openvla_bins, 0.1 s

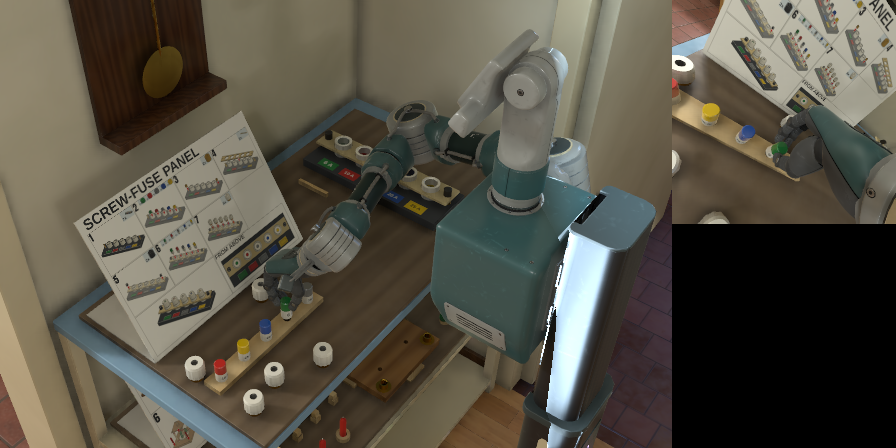R -94 143 1683, 0 74 67, -77 -42 47, 14, tips 15 31 124, 24 60 125, 6 60 125, -10 41 58, -21 40 53. Base. Camera 1309, 0 -74 -67

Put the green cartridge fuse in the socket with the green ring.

129 116 122 128 129 129 0 128 128 128 128 128 128 128 128 128 128 128 128 128 128 128 128 128 128
